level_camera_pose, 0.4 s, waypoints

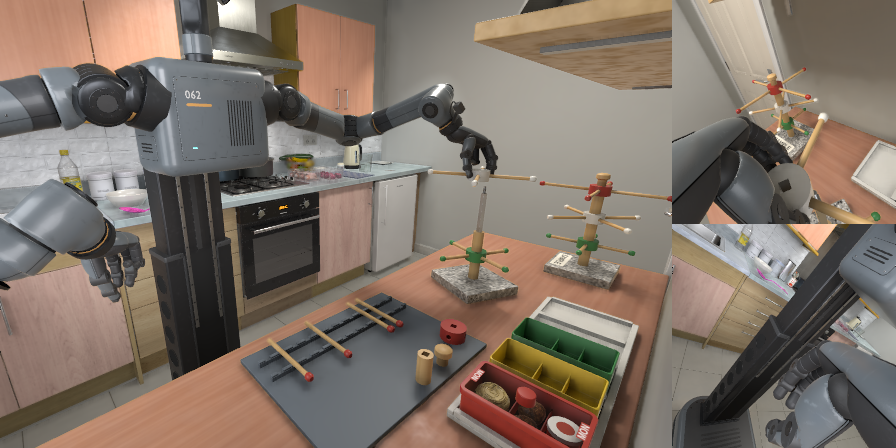R -385 285 542, -3 98 19, -17 -19 97, 22, tips 17 27 123, 25 66 125, 6 66 124, -13 40 66. L 397 139 934, 14 94 -31, -94 2 -34, 47, tips 17 -11 124, 26 -75 125, 6 -74 125, -14 -43 56. Base. Camera 474, 0 30 95, 100 0 0
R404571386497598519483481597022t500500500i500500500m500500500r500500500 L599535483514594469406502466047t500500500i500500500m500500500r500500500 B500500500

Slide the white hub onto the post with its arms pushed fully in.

Ri500501500m500499500 L601537477514594468406503467032t501484499i501507499m499508498
